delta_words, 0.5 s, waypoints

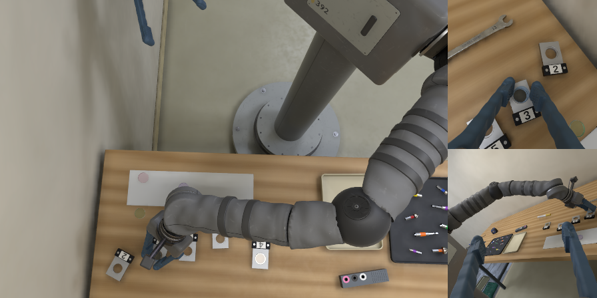R -101 711 451, 45 7 -89, -83 39 -39, 124. L -167 976 -45, -38 83 -41, -73 0 69, 26. Camera 1013, 1 97 23, 100 -1 0

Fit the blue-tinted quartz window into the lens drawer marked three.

R right 0 L right 1 down 6 tipaway 0 close 3
